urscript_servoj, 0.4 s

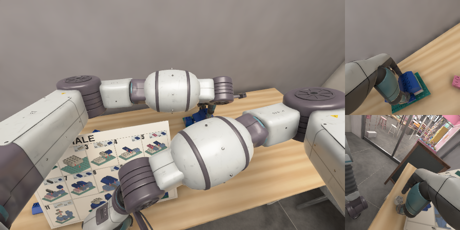R joints 108 12 -107 134 63 -48 9, 242 190 56, -1 -1 -100, -47 88 0, 23, tips 21 28 153, 22 88 155, 9 54 93. L joints 103 21 -87 99 38 -96 99, 763 -46 73, 0 0 -100, -92 -40 1, 36, tips 22 -20 153, 22 -97 155, 9 -56 79. Torso joints 403. Base. Head 11 46. Camera 226 15 595, 68 13 -72, 19 -98 0
servoj([1.8787, 0.2121, -1.8707, 2.3421, 1.0975, -0.8379, 0.1577]) # right
rq_move(206) # right
set_thumb([0.021, 0.028, 0.153]) # right
set_index([0.022, 0.088, 0.155]) # right
set_middle([0.009, 0.054, 0.093]) # right
servoj([1.7965, 0.3685, -1.5203, 1.7216, 0.6604, -1.6699, 1.7334]) # left
rq_move(177) # left
set_thumb([0.022, -0.020, 0.153]) # left
set_index([0.022, -0.097, 0.155]) # left
set_middle([0.009, -0.056, 0.079]) # left
set_torso([0.403])
set_base([0.000, 0.000, 0.0000])
set_head([0.1886, 0.8067])

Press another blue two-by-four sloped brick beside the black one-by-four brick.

rq_move(205) # right
set_thumb([0.021, 0.027, 0.153]) # right
set_middle([0.009, 0.054, 0.094]) # right
servoj([1.7947, 0.3687, -1.5203, 1.7210, 0.6607, -1.6686, 1.7326]) # left
rq_move(166) # left
set_thumb([0.021, -0.015, 0.153]) # left
set_index([0.021, -0.101, 0.155]) # left
set_base([0.000, 0.000, 0.0001])
set_head([0.1863, 0.8084])
